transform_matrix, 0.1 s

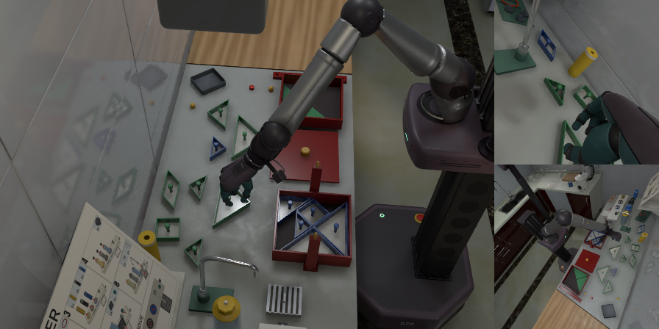R 613 290 125, -1 -1 -100, 90 43 -1, 11, tips 15 28 125, 15 65 125, 6 44 74, -10 40 66, -21 39 59. Base. Camera 488 1201 1363, 7 -64 -76, -99 -10 0
matrix: -0.430 0.903 -0.009 0.613 0.903 0.430 -0.007 0.290 -0.002 -0.012 -1.000 0.125; gripper: 0.011; thumb: 0.015 0.028 0.125; index: 0.015 0.065 0.125; middle: 0.006 0.044 0.074; ring: -0.010 0.040 0.066; little: -0.021 0.039 0.059
base: 0.000 0.000 0.000

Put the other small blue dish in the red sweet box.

matrix: -0.615 0.788 -0.001 0.664 0.788 0.615 0.000 0.238 0.000 -0.001 -1.000 0.131; ring: -0.010 0.040 0.065; little: -0.021 0.039 0.060
